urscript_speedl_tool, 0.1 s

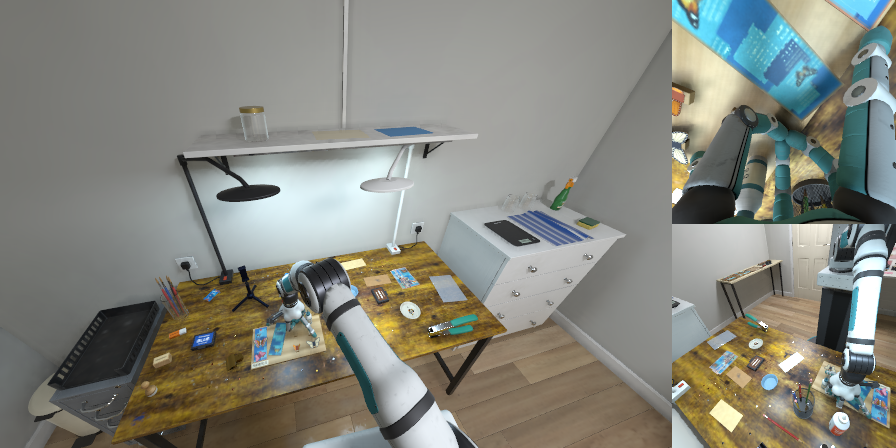R -185 932 588, 0 100 0, 24 0 97, 2, tips 0 -7 132, 108 -35 134, 7 7 133, -7 7 133, -107 -35 134. Base. Camera 943, 0 56 83, 100 0 0

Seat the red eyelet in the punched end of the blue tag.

speedl(in_tool([0.000, -0.001, -0.015, 0.00, 0.00, 0.00]), a=5)
rq_move(255)
set_thumb([0.000, 0.000, 0.000])
set_index([0.000, 0.000, 0.000])
set_middle([0.000, 0.000, 0.000])
set_ring([0.000, 0.000, 0.000])
set_little([0.013, 0.003, 0.006])
set_base([0.000, 0.000, 0.00])
